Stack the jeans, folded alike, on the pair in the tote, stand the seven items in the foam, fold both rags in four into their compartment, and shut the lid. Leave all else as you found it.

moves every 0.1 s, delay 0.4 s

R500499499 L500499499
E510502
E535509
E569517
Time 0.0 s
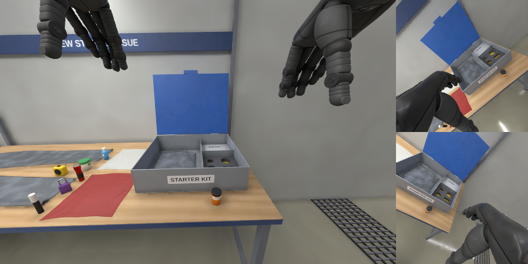C520 R544504303500600500510500599096t515488623i521606624m504606625r487607622l472604602e597500245 L463489306500600500490500401096t515512623i521394624m504394625r487393622l472396602e412499262 E506509

E601526
L500499498 E621531
E625532
E611528
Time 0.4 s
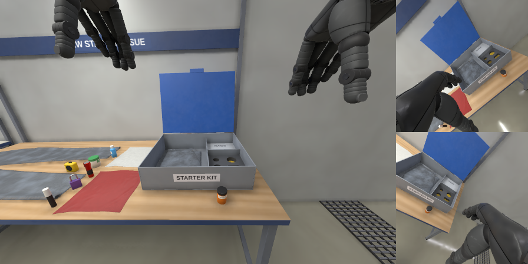C521 R549503300500600500517500598096t515488623i521606624m504606625r487607622l472604602e598499239 L469489309500600500483500401096t515512623i521394624m504394625r487393622l472396602e415498269 E510510

E579520
hold
hold
hold
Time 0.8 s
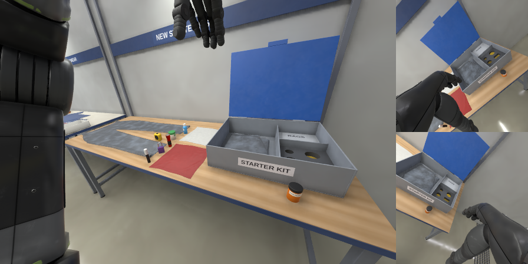C526 R579501270500600500561500579096t515488623i521606624m504606625r487607622l472604602e594498193 L511487315500600500439500421096t515512623i521394624m504394625r487393622l472396602e445496304 E538517

hold
hold
hold
hold
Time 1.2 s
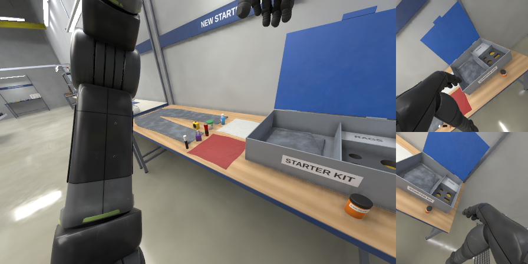C527 R586501253500600500576500565096t515488623i521606624m504606625r487607622l472604602e585497175 L529486311500600500424500435096t515512623i521394624m504394625r487393622l472396602e462496315 E550520

E493503
E470511
E437523
E402535
E377544
E366548
E373546
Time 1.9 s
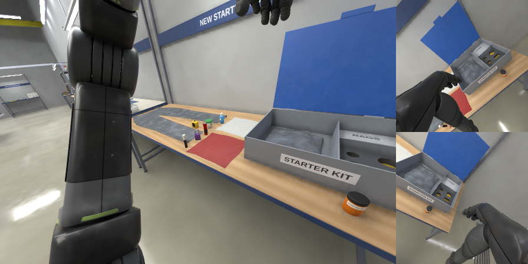C528 R585500256500600500574500567096t515488623i521606624m504606625r487607622l472604602e587497177 L527486312500600500426500433096t515512623i521394624m504394625r487393622l472396602e460496313 E548521

E394538
E429526
hold
hold
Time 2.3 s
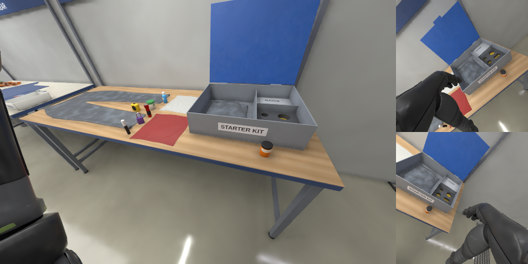C539 R569496285500600500544500590096t515488623i521606624m504606625r487607622l472604602e599492213 L494482316500600500456500410096t515512623i521394624m504394625r487393622l472396602e431491293 E526529

hold
hold
hold
hold
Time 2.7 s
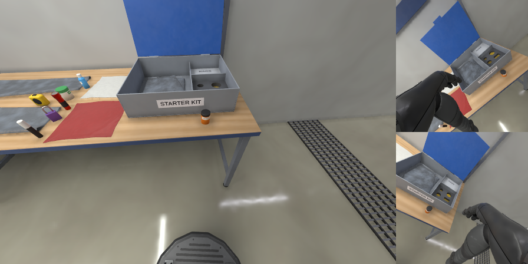C549 R537492310500600500502500600096t515488623i521606624m504606625r487607622l472604602e595488257 L456478306500600500498500400096t515512623i521394624m504394625r487393622l472396602e409487258 E501538

hold
B503501501
B512504503
B523508505
B534512507
B543516509
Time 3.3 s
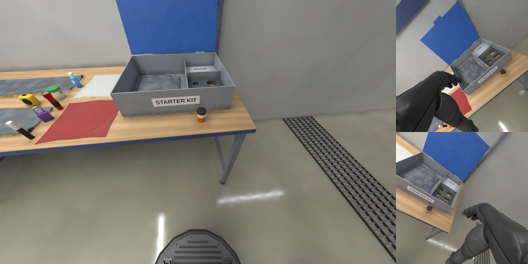C550 R536492311500600500500500600096t515488623i521606624m504606625r487607622l472604602e595488259 L455477305500600500500500400096t515512623i521394624m504394625r487393622l472396602e409487257 E500538

B551519511
B557521513
B560522514
B562522514
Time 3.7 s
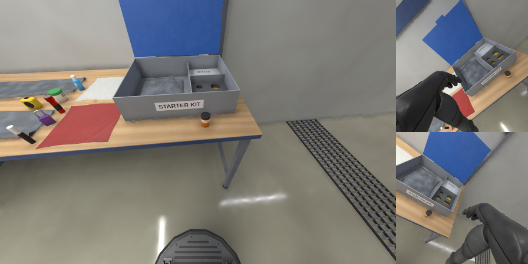C549 R536492311500600500500500600096t515488623i521606624m504606625r487607622l472604602e595488258 L455477306500600500500500400096t515512623i521394624m504394625r487393622l472396602e409487256 E500538

R500499499 B562523514
B561522514
B556521513
B552519512
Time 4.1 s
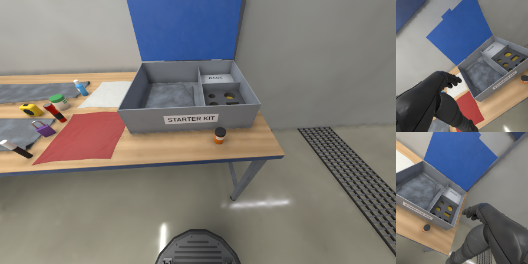C550 R536492311500600500500500600096t515488623i521606624m504606625r487607622l472604602e595488259 L455477305500600500500500400096t515512623i521394624m504394625r487393622l472396602e408487257 E500538

B545516510
B536512508
B525509505
B513505503
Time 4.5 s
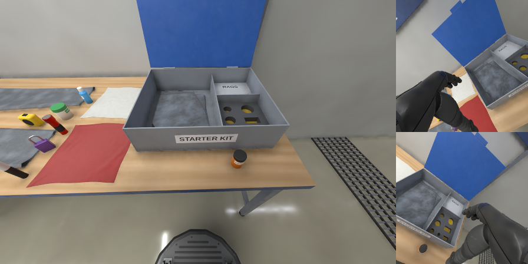C550 R536492310500600500500500600096t515488623i521606624m504606625r487607622l472604602e596488255 L455478305500600499500499400096t515512623i521394624m504394625r487393622l472396602e410487254 E500538

hold
hold
hold
hold
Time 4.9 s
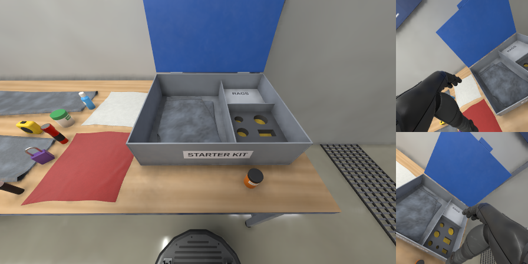C550 R536492310500600499500501600096t515488623i521606624m504606625r487607622l472604602e595488257 L455478305500600499500499400096t515512623i521394624m504394625r487393622l472396602e409487255 E500538

hold
hold
hold
hold
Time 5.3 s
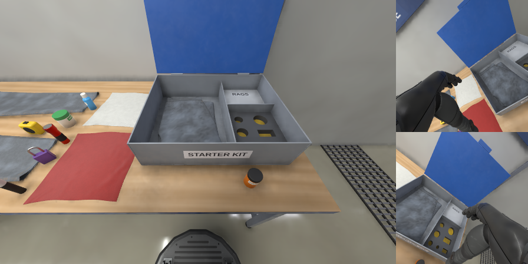C549 R536491310500600500500500600096t515488623i521606624m504606625r487607622l472604602e595488259 L455477305500600500500500400096t515512623i521394624m504394625r487393622l472396602e408487257 E500538

hold
L500499499 B500502500
B500505500
B500510500
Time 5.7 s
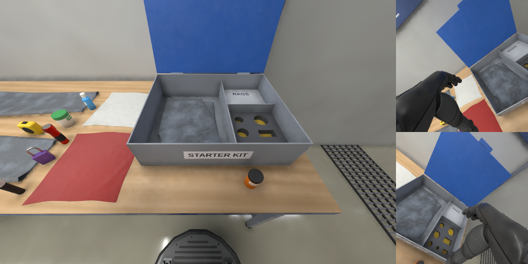C550 R536492310500600500500500600096t515488623i521606624m504606625r487607622l472604602e595488258 L455478305500600500500500400096t515512623i521394624m504394625r487393622l472396602e409487257 E500538

B500514500
B500519500
B500523501
B500527501
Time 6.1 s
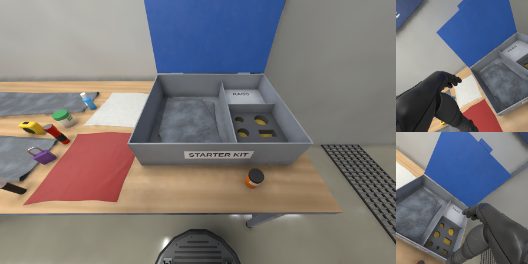C550 R536492311500600500500500600096t515488623i521606624m504606625r487607622l472604602e595488259 L455477306500600500500500400096t515512623i521394624m504394625r487393622l472396602e408487257 E500538

R498499499 B500531500
B501535500
B501538500
B501542501
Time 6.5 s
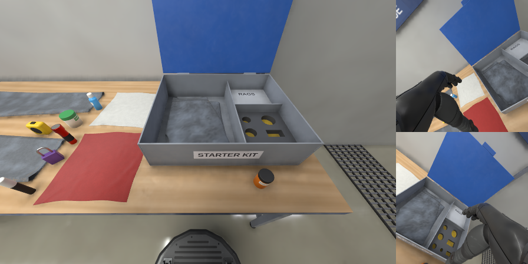C550 R536492311500600500500500600096t515488623i521606624m504606625r487607622l472604602e596488259 L455477306500600500500500400096t515512623i521394624m504394625r487393622l472396602e410487257 E500538

B500546501
B500549501
B500553501
B501555501
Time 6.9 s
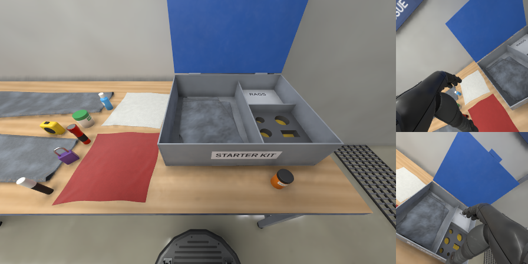C550 R536492311500600500500500600096t515488623i521606624m504606625r487607622l472604602e595488259 L455477306500600500500500400096t515512623i521394624m504394625r487393622l472396602e408487257 E500538

B501558501
B501561500
B500564500
B500565501
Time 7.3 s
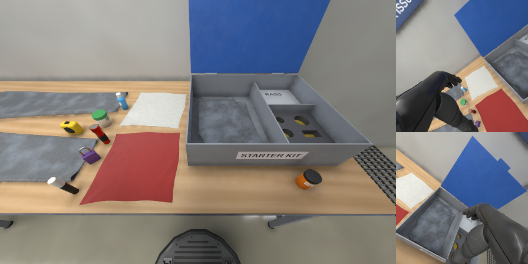C550 R536492311500600500500500600096t515488623i521606624m504606625r487607622l472604602e598488259 L455477306500600500500500400096t515512623i521394624m504394625r487393622l472396602e411487257 E500538

B500568501
B501569501
B501571501
B501572501
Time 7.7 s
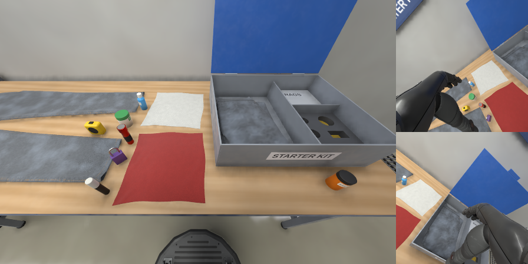C550 R536492311500600500500500600096t515488623i521606624m504606625r487607622l472604602e598488258 L455478306500600500500500400096t515512623i521394624m504394625r487393622l472396602e412487257 E500538

B501574501
B501573501
B500574501
B500575501
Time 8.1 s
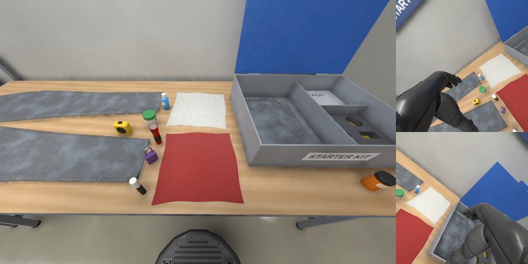C550 R536492311500600500500500600096t515488623i521606624m504606625r487607622l472604602e599488259 L455477306500600500500500400096t515512623i521394624m504394625r487393622l472396602e412487257 E500538

B501574501
B501574501
B501573501
B500572501
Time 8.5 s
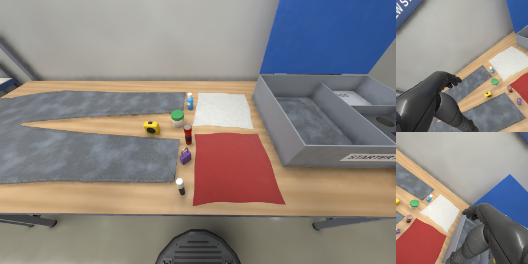C550 R536492311500600500500500600096t515488623i521606624m504606625r487607622l472604602e599488259 L455478306500600500500500400096t515512623i521394624m504394625r487393622l472396602e412487257 E500538

B501573501
B501571501
B501569501
B500568501
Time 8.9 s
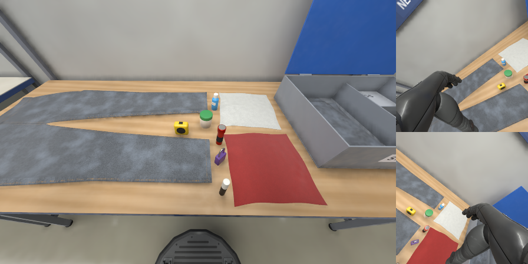C550 R536492311500600500500500600096t515488623i521606624m504606625r487607622l472604602e599488258 L455478306500600500500500400096t515512623i521394624m504394625r487393622l472396602e413487257 E500538

B500565501
B500563501
B501560501
B501558501
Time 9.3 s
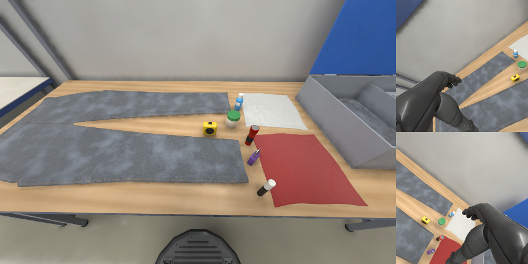C550 R536492311500600500500500600096t515488623i521606624m504606625r487607622l472604602e599488259 L455478306500600500500500400096t515512623i521394624m504394625r487393622l472396602e412487257 E500538

B501556500
B500552500
B500548501
B500545501
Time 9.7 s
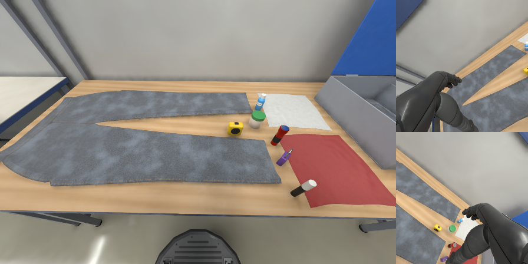C550 R536492311500600500500500600096t515488623i521606624m504606625r487607622l472604602e598488259 L455477306500600500500500400096t515512623i521394624m504394625r487393622l472396602e412487257 E500538

B501541501
B501539500
B501534500
B500530500
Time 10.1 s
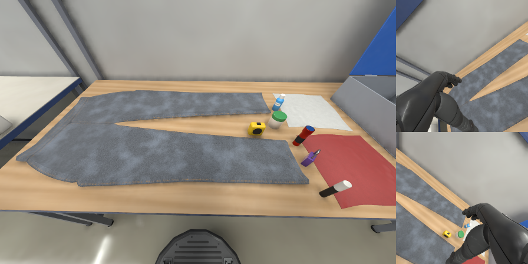C550 R536492311500600500500500600096t515488623i521606624m504606625r487607622l472604602e598488259 L455478306500600500500500400096t515512623i521394624m504394625r487393622l472396602e412487257 E500538

B500527501
B500522501
B500518500
B500513500
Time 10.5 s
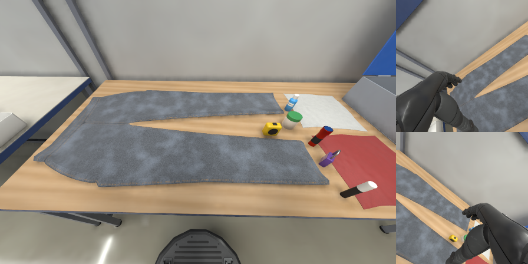C550 R536492311500600500500500600096t515488623i521606624m504606625r487607622l472604602e597488258 L455478306500600500500500400096t515512623i521394624m504394625r487393622l472396602e411487257 E500538

L503499499 B500509500
B500505500
hold
hold
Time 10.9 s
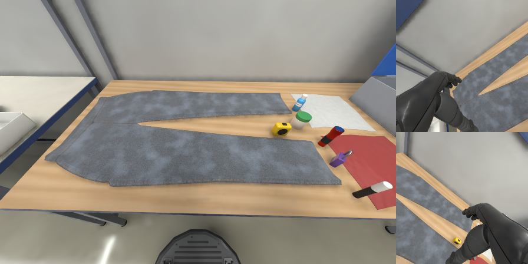C550 R536492311500600500500500600096t515488623i521606624m504606625r487607622l472604602e596488259 L455478306500600500500500400096t515512623i521394624m504394625r487393622l472396602e410487257 E500538

hold
hold
hold
R500500499 L500500499
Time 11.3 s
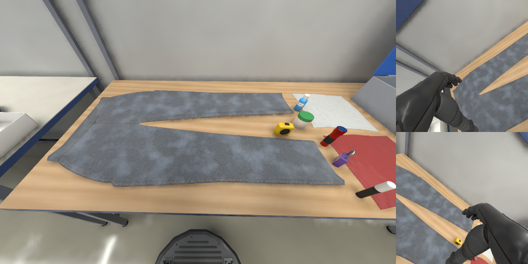C550 R536492311500600500500500600096t515488623i521606624m504606625r487607622l472604602e595488259 L455478306500600500500500400096t515512623i521394624m504394625r487393622l472396602e409487257 E500538

R500506501e500512513 L500505501e500506502
R500515503499500500500e498527526 L500515503499500500500e500514504
R501525505e497539534 L500524505e499523505
R500528504e498539530 L500528504e497525504
R500528500e501533519 L500530504499500500500e495527505
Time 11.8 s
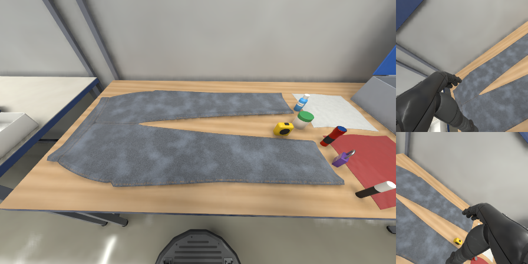C550 R536492311500600500500500600096t515488623i521606624m504606625r487607622l472604602e595488259 L455478306500600500500500400096t515512623i521394624m504394625r487393622l472396602e409487257 E500538

R500523497e501525508 L500532508498500500500e497528510
R501517494e501520501 L500534514497500500500e500530517
R500511494e497517499 L501528516497500500500e504528518
R500503494501500500500e497509498 L501515510e505517511
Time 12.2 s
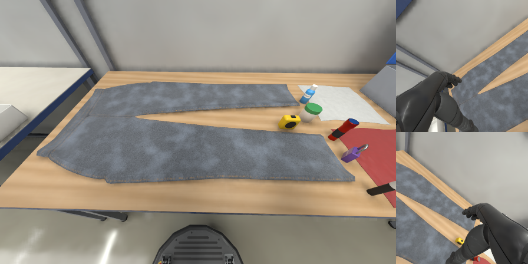C552 R536492307500600499500501600096t515488623i521606624m504606625r487607622l472604602e595492264 L455477302500600499500499400096t515512623i521394624m504394625r487393622l472396602e408486253 E500538

R500498494
L500497496
hold
hold
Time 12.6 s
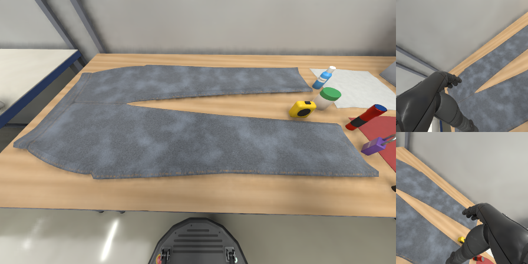C556 R536488299500600499500501600096t515488623i521606624m504606625r487607622l472604602e595490259 L455478300500600495500495400096t515512623i521394624m504394625r487393622l472396602e407486252 E500538

hold
B503500499
B514498497
B528496494
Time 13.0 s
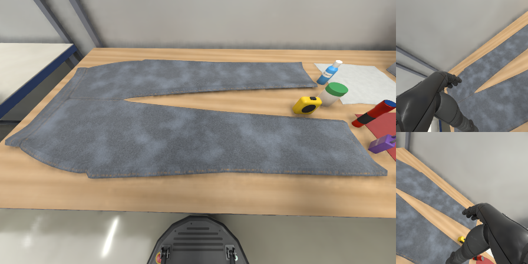C557 R536484295500600500500500600096t515488623i521606624m504606625r487607622l472604602e594486256 L455476298500600495500495400096t515512623i521394624m504394625r487393622l472396602e408483250 E500538

B540494492
B543494491
L501501504499500500500 B537495493
B523497495
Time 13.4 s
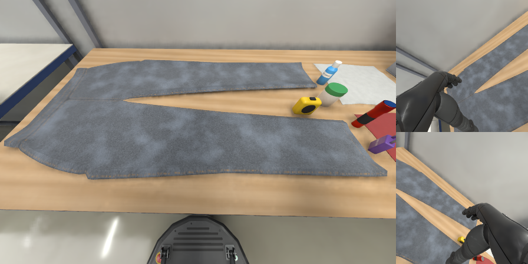C557 R536484295500600500500500600096t515488623i521606624m504606625r487607622l472604602e595487258 L455477299500600495500495400096t515512623i521394624m504394625r487393622l472396602e408484251 E500538

hold
hold
hold
hold
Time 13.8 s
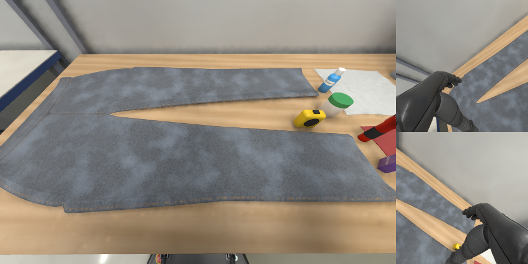C557 R536485296500600499500501600096t515488623i521606624m504606625r487607622l472604602e594486255 L455477299500600493500493400096t515512623i521394624m504394625r487393622l472396602e408483249 E500538

hold
hold
hold
hold
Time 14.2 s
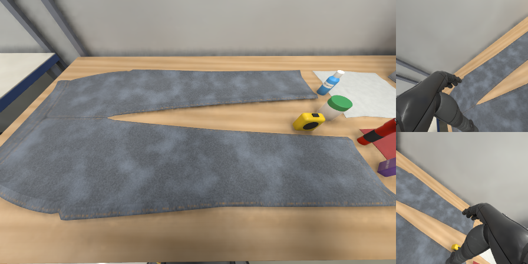C557 R536484294500600501500499600096t515488623i521606624m504606625r487607622l472604602e594486256 L455476297500600495500495400096t515512623i521394624m504394625r487393622l472396602e408483250 E500538

hold
hold
hold
L500499500
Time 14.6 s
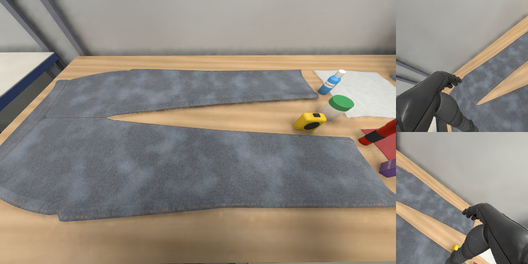C557 R536485296500600499500501600096t515488623i521606624m504606625r487607622l472604602e594486256 L455477299500600494500494400096t515512623i521394624m504394625r487393622l472396602e408483250 E500538

R499499498500501501500
R497499497500501503500
R495500498499502505500
R494501499498503506500
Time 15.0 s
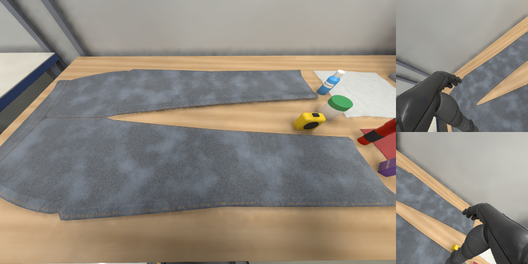C557 R536485295500600500500500600096t515488623i521606624m504606625r487607622l472604602e594487256 L455477299500600494500494400096t515512623i521394624m504394625r487393622l472396602e408484250 E500538

R493502499498503508500
R491502499498504509500e503502500
R490503499497505511500e503501499
R488502497496506512500e503502500
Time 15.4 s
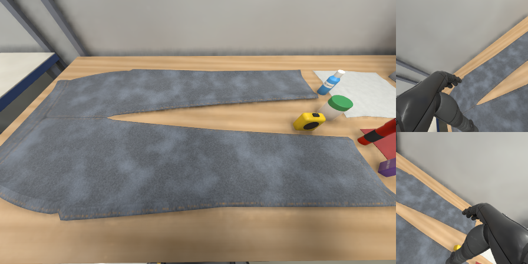C557 R535485295496600499502501600096t515488623i521606624m504606625r487607622l472604602e594487257 L455477299500600494500494400096t515512623i521394624m504394625r487393622l472396602e408483250 E500538

R486502497495507514500e503503502
R485502497494507516500e503503502
R484502497492508517500e504504502
R484502496491510518500e504504502
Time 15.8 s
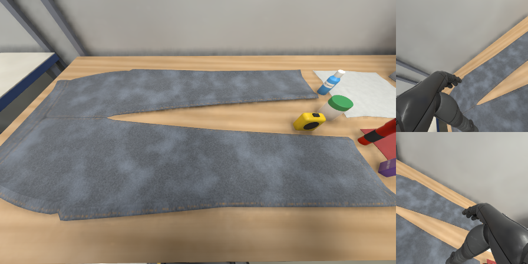C557 R531486295484599496507505600096t515488623i521606624m504606625r487607622l472604602e595487257 L455477299500600494500494400096t515512623i521394624m504394625r487393622l472396602e408483250 E500538

R483500495489511519500e504504502
R482500494487512520500e505505502
R482499493485513521500e505505502
R482498493483514522500e505506502
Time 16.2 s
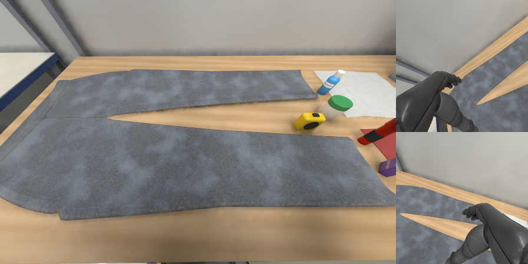C557 R525487294465593492514514598096t515488623i521606624m504606625r487607622l472604602e597489257 L455477299500600494500494400096t515512623i521394624m504394625r487393622l472396602e408484250 E500538

R482497493481515522500e506506502
R483496492478516522500
R484494491476516522500
R485494492473517522500
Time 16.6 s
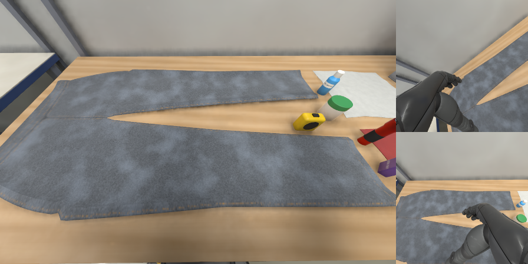C557 R515487292437576484524538589096t515488623i521606624m504606625r487607622l472604602e598490258 L455477299500600494500494400096t515512623i521394624m504394625r487393622l472396602e408484250 E500538

R486494493470518521500
R487493492467518520500
R489492492465518519500
R490492493463518518500
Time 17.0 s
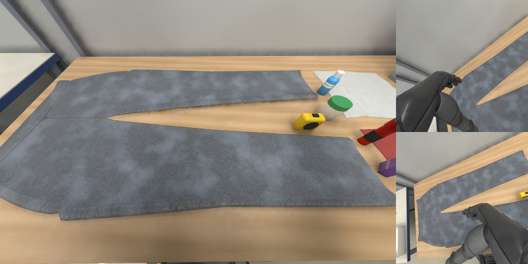C557 R507485289413547483524570568096t515488623i521606624m504606625r487607622l472604602e601493259 L455477299500600494500494400096t515512623i521394624m504394625r487393622l472396602e408484250 E500538

R492492494460518517500
R493492494457518516500
R495492494455517515500
R496492495453516514500
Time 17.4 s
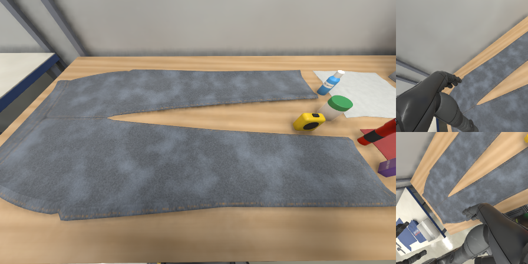C557 R501481287401514493512596524096t515488623i521606624m504606625r487607622l472604602e603496260 L455477299500600494500494400096t515512623i521394624m504394625r487393622l472396602e408484250 E500538

R498492495451514512500
R498492495449512511500
R499491495446511511500
R500490496445510510500
